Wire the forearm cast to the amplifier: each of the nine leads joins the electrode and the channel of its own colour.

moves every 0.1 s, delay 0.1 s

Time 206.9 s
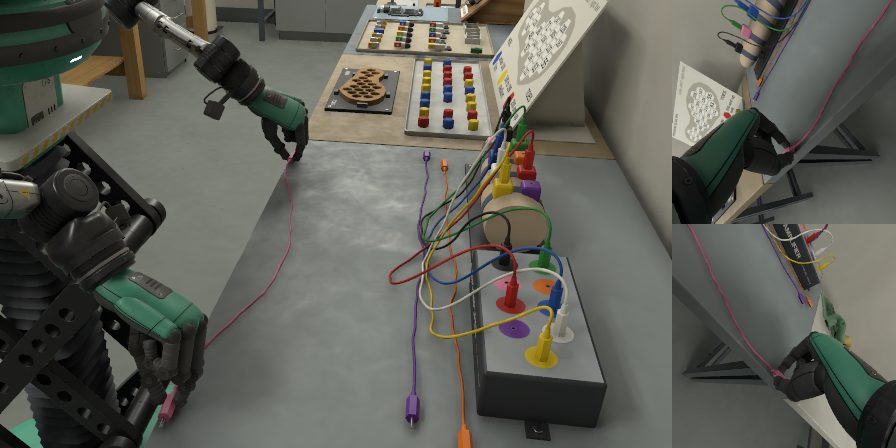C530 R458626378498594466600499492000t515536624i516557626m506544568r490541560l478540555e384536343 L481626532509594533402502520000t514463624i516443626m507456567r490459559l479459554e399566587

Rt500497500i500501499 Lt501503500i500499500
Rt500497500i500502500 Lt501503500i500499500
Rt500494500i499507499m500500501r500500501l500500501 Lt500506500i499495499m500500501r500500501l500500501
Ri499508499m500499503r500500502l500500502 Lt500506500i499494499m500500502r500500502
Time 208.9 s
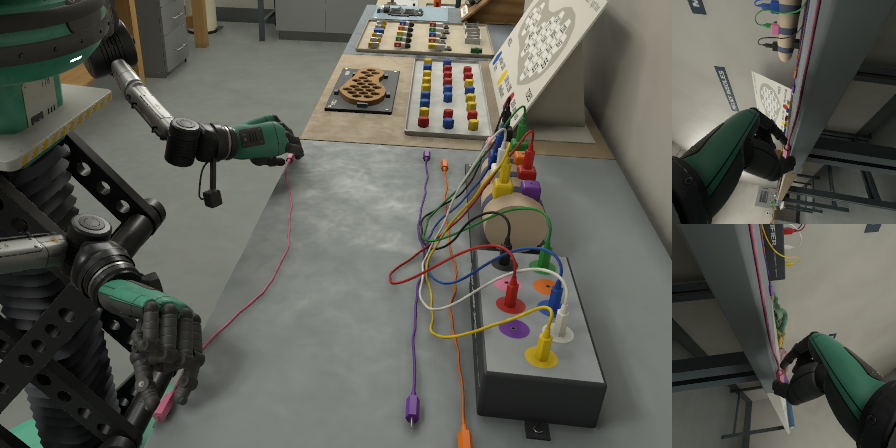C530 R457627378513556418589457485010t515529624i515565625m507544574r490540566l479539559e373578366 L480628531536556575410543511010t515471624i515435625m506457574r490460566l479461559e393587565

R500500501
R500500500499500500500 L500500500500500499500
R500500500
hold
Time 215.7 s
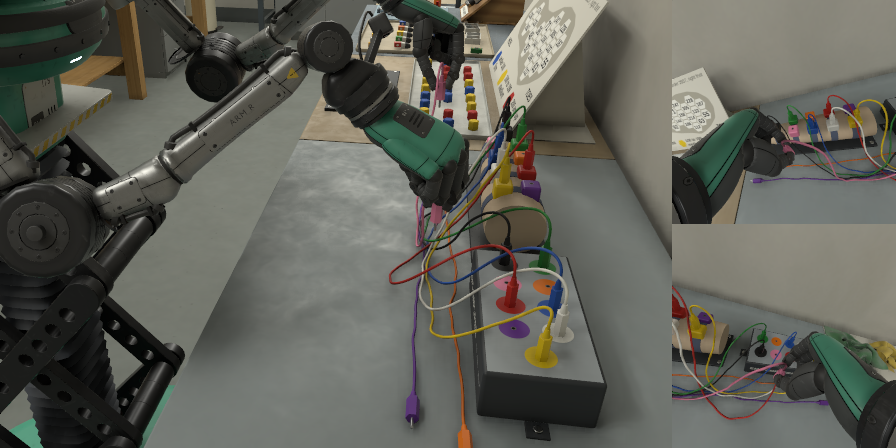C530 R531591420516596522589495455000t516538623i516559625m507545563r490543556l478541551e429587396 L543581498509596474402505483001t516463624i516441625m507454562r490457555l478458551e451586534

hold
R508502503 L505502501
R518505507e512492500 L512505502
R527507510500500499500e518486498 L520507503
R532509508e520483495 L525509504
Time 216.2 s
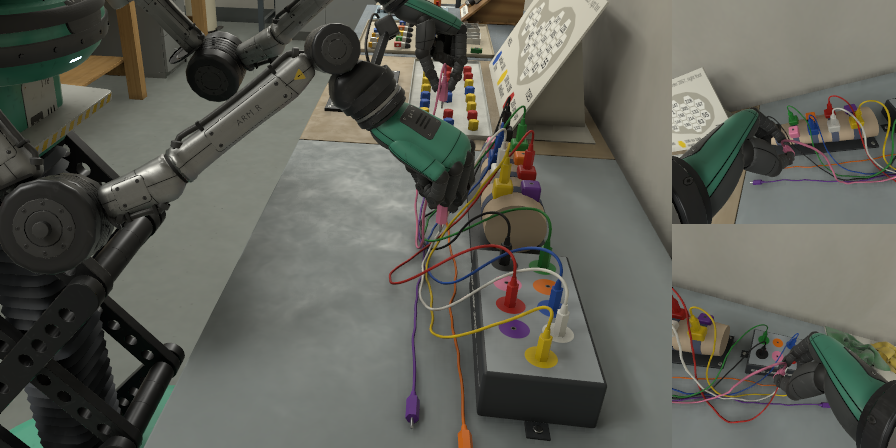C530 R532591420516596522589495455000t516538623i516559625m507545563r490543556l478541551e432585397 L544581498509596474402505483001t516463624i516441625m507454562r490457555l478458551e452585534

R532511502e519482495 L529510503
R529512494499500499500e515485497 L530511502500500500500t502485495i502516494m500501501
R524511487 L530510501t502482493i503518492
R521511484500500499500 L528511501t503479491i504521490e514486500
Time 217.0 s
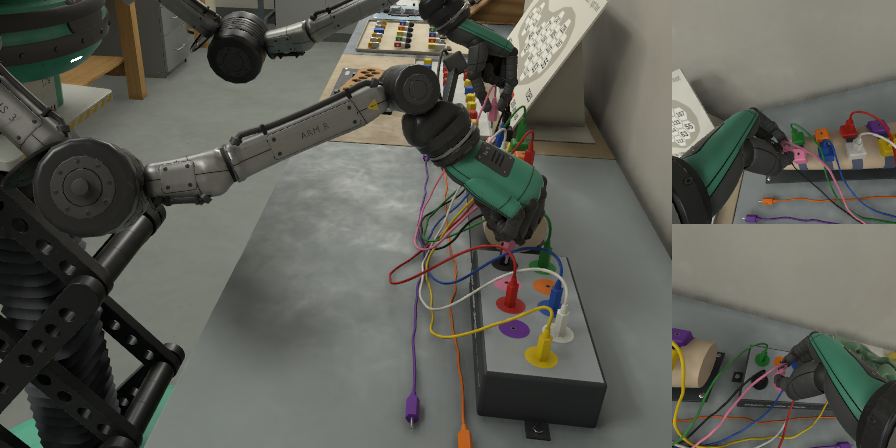C530 R553601416517596522589494456000t516538623i516559625m507545563r490543556l478541551e442576395 L565591500508596474401504484000t516463624i518442625m507455563r490457555l478458551e461576532

R495501488 L500501500499500500500t503479491i503520491
R494500489 L500500500t502487495i502512495m500499499
R496500493 Lt502488496i502512496
hold
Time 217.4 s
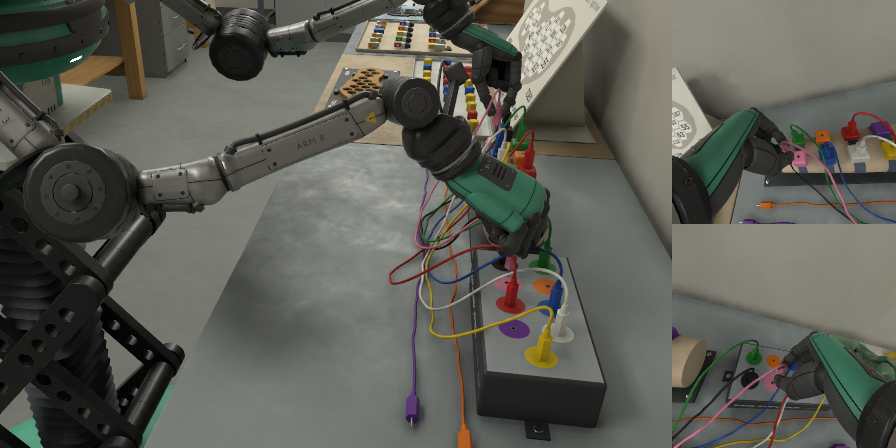C530 R552602412518596522589494455000t516538623i516559625m507545563r490543556l478541551e440576393 L567592500508596473401504484000t516463624i516442625m507455563r490457555l478458551e462575533

Rt503529487i505471486
hold
hold
R500502503 L500502496
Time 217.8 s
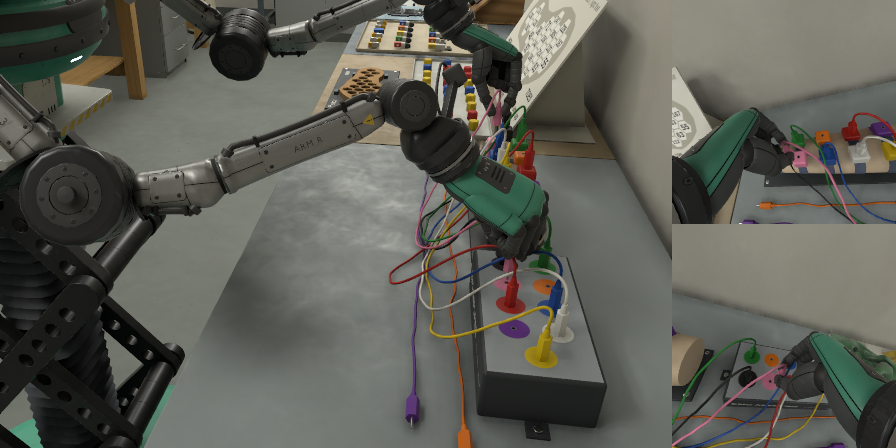C530 R552602411517596522589494455000t515538624i516559625m507545562r490543556l478541551e440577393 L567592500508596473401504484001t516464624i516442625m507454562r490457555l478458551e462575533

R501504506499500499500 L500504493
R501507505 L500506494
R501507502 L500507498
R500508500 L500508500
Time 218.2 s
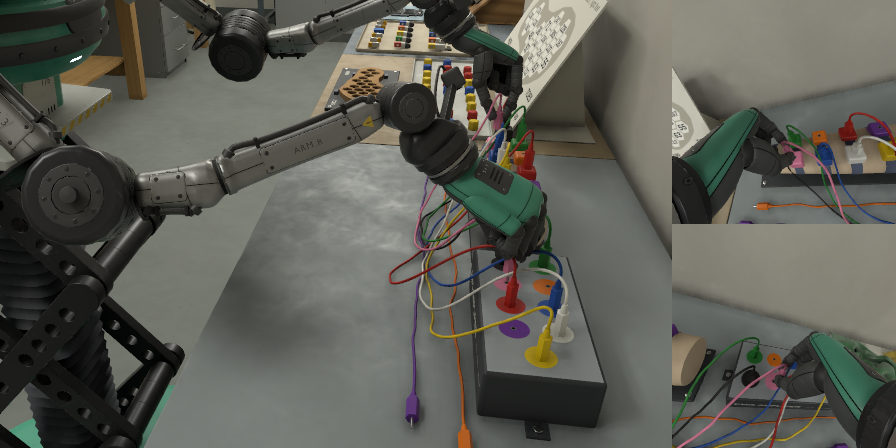C530 R552603412518596521589493455000t515539624i516559625m507545562r490543556l478541551e440577394 L567593498508596473401504484001t516464624i516442625m507454562r490457555l478458551e462576532

R500507500 L500508500
R499506500
Lt501485495i503515494m500501501
R500504499 Lt501482493i503518492
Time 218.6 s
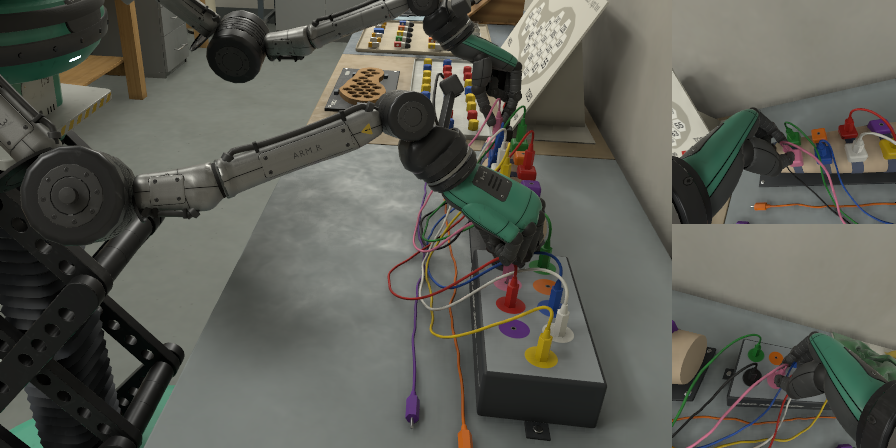C530 R552605413519596521589492456000t515539624i516559625m507545562r490543556l478541551e440578394 L567595498509596473401504484001t516463624i516442625m507454562r490457555l478458551e461576532

Lt502479492i504521491
Lt502476489i504523489
Lt503474489i505524489
Li503524488
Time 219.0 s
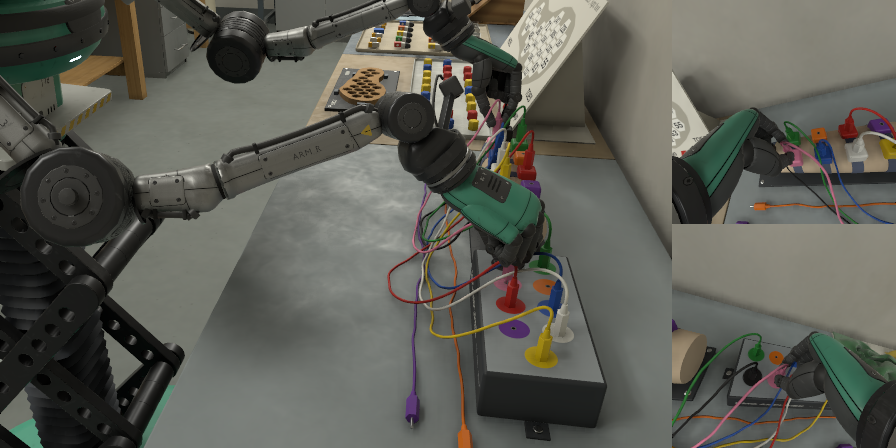C530 R552606413519596521589492456000t515539624i516559625m507545562r490543555l478541551e439578394 L567596498509596473401504484000t516463624i517442625m507455563r490457555l478458551e461576532

Lt503481493i502519492
Rt504531485i506469485 Lt503477490i504522490
R500506499t505537480i507464479 L500505500t505468484i507531483
R500510499t506537479i508463478 L500509500t506464481i508534480
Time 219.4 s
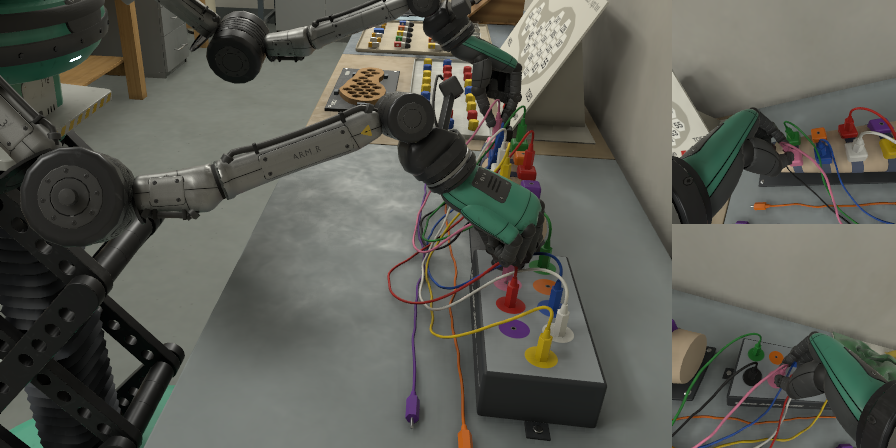C530 R552606413519596521589492455000t515539624i516559625m507545562r490543555l478541551e439578394 L567596498508596473401504484000t515463624i516442625m507455563r490457555l478458551e461576532

R499514498 L500513501
R499516498 L500515501
R499519497 L500518501t505465481
R500520498 L500520501
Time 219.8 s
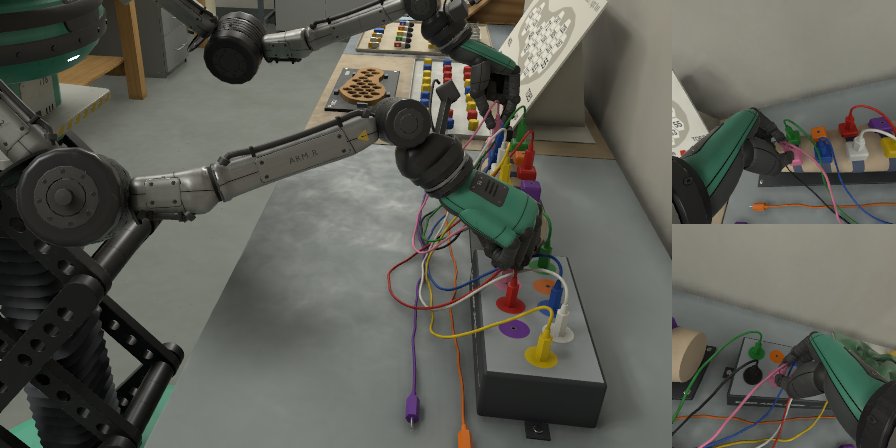C530 R552607413520596521589491456000t515539624i516559625m507545562r490543555l478541551e439578394 L567597498510596473401505484000t516462624i516442625m507455563r490457555l478458551e460577532

R500519498 L501520501
Lt502464481i508535480
hold
R500517497
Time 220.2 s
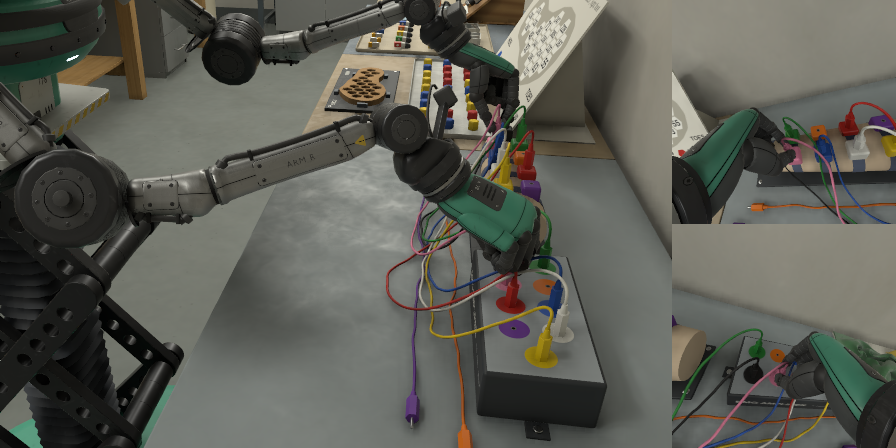C530 R552608413521596521589490456000t516540623i516560626m507545562r490543555l478541551e439579395 L566598498511596472402506484000t519461623i516442625m507455563r490457555l478458551e460577532

hold
R500514497 L501513501
R500506499 L500506500
R500500500t504534481i507462479r500500501 L500500500t501466481i507535480r500500501
R500500500t503522490i505473488m500499503r500500503l500499501 L500500500t499478490i505524489m500500502r500501502l500501501
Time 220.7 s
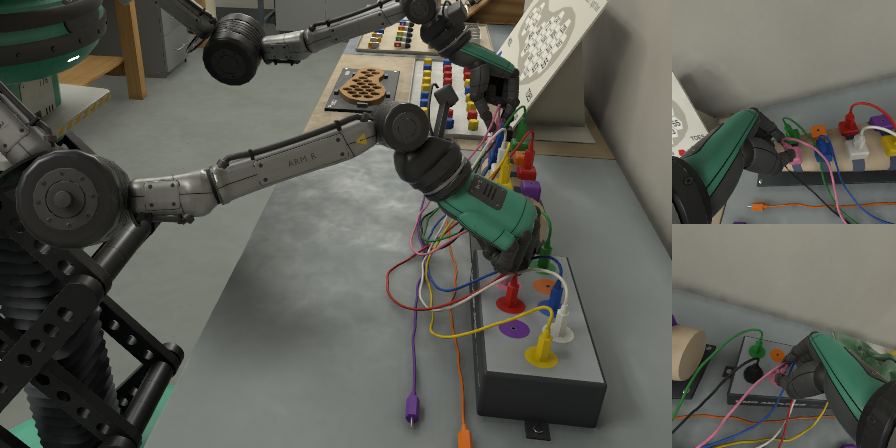C530 R552608413520596520589491456000t516540623i516560626m507545562r490543555l478541551e439579394 L566598498510596473401505484000t519461623i516441625m507455563r490457555l478458551e460577532

Rt501502498i501492497m500499507r500498508l501498506 Lt497497498i501506498m500501504r500502506l501501503
Rt500491501i499503500m500498509r500498509l501498505 Lt496508501i499495501m500501510l501502508
Rt500490501i499504500m499500508r500498508 Lt496509501i499495500r500501504
R499501499t500489501r500499506l500500502 Lt496509501i499495500r500500502
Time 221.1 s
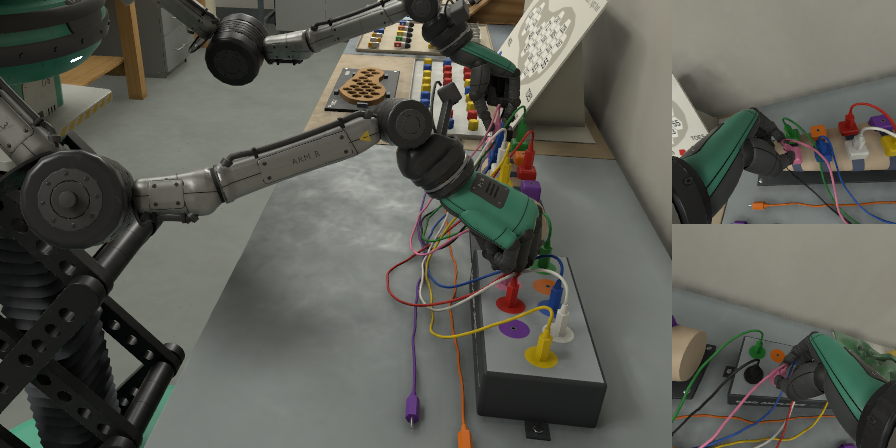C530 R552608413519596520589492456002t515536623i515562626m507543570r490540562l479539556e439579395 L566598498508596473401504484003t517465624i515439625m507457569r490459561l479460556e460577532

Rt500495501i500502500m500500502r500500504 Lt499504500r500500502
Rt500499500m500500502r500501504l500500502 Li500499500m499500502r500500502l500500501
R500498498m500500502 L500496500t500499500m499500502r500500502
R500490498500499501500i500499500l500500502 L500488500501500500500i500501500m499500502r500500502
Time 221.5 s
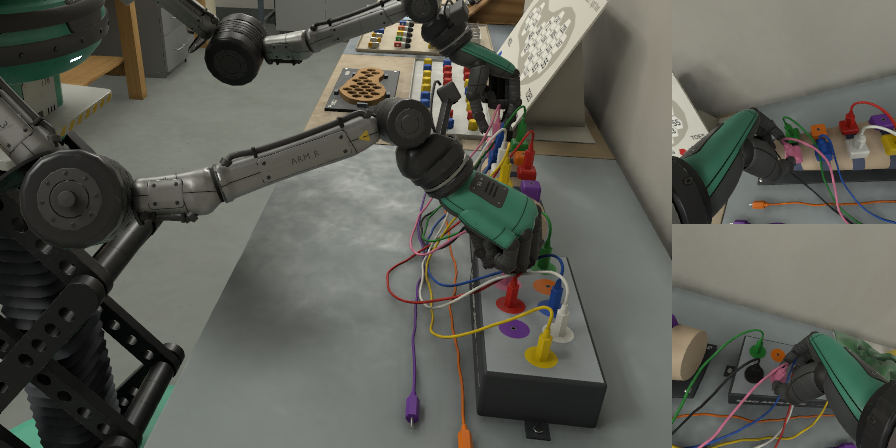C530 R552608413518596521589492456010t515529625i515565626m506543574r490540567l478539558e439579395 L566598498508596473401504484010t515471624i515436625m506456574r490459563l478461559e460577532

R500478497499499501500t500501500 L501477501502500500500t500499500m500500501
R500467496498499501500 L501467502503501500500r500501501
R497462494497498501500t500499500i500501500r500500498 L499462506504502500500t501501500i500499500m500500499r500501501
R490464488494497503500 L493463515507504501500
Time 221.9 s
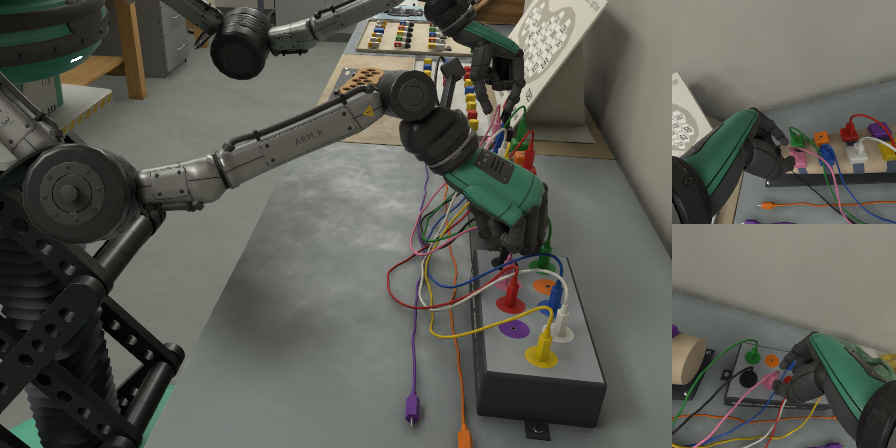C530 R552600412517597519590493456009t515530624i515564626m506543575r490541569l478539559e440576393 L567590499508597475401504484009t515470624i515436625m506457575r490459565l478461559e462575532

R482473479490495504500 L486471525511505501500
R472487469487493506500 L479482534515507501500t500501500
R466500464485492507500e481500468 L474495540517508501500
R464507462484492508500 L472502542518509502500
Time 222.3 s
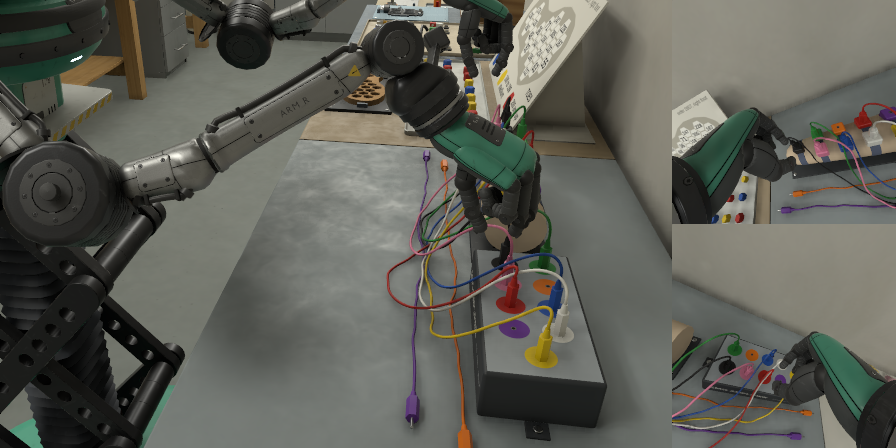C530 R543590402510599506593493465011t515528624i515565626m506543575r490541567l478539559e440574387 L561578510506599491400506493011t515472624i515435625m506456574r490460566l478461559e464572538

R466510464483492508500 L473505539518508502500
R469512468483492508500 L477510535519508502500
R473517472485492507500 L480520530517508502500
R477523476488494506500 L483533526514506501500
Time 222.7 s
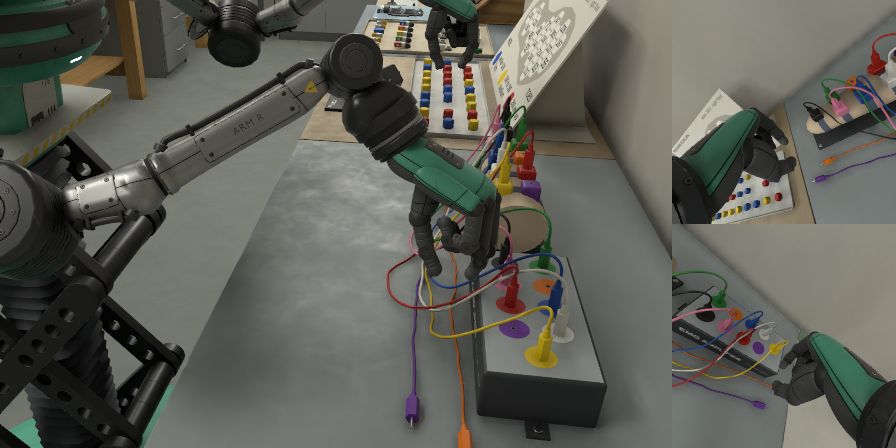C530 R530594387501599483597495477011t515528624i515565626m506543575r490541567l478539559e430574375 L550581526505599516400504505011t515472624i515435625m506456574r490460566l478461559e458574550

R480530480491496505500 L487545521510504501500
R486533486494497503500 L492553514507503501500e476512514
R492533491495497502500 L496554507505503501500
R496530495496498502500 L498549503505502500500
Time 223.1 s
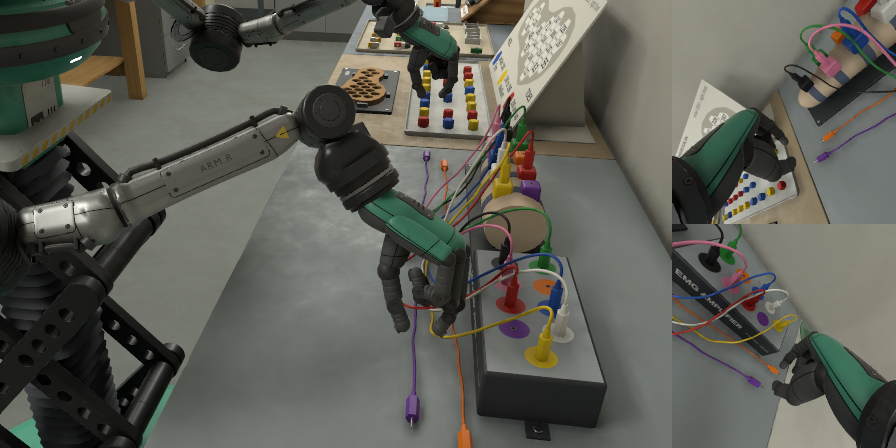C530 R522605379497596472599498483011t515528624i515565626m506543575r490541567l478539559e422575370 L546599534505596529401501512011t515472624i515435625m506456574r490460566l478461559e448579558

R497525497496498502500 L499542501504502500500
R497519498497499501500 L499533501503501500500
R498514498498499501500 L499524501502501500500
L499512500
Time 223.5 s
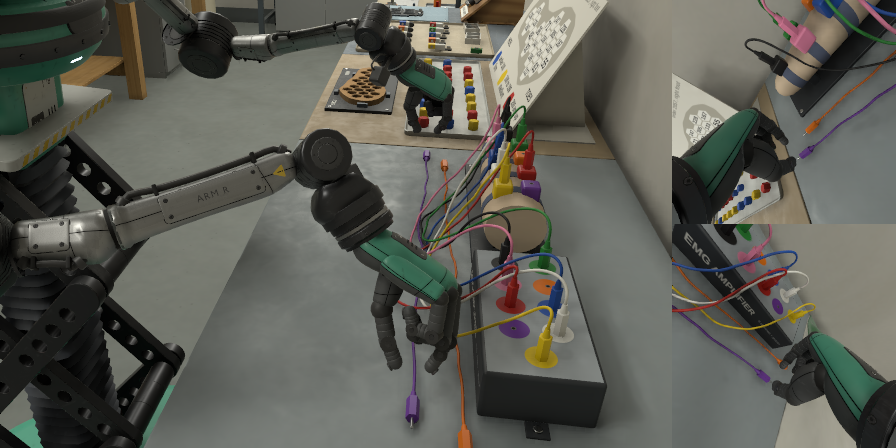C530 R521615378495594467599500485011t515528624i515565626m506543575r490541567l478539559e419577370 L545615535505594534401500514011t515472624i515435625m506456574r490460566l478461559e443582558

R499503500
L500500500
hold
L500500500
R501505500 L501505500
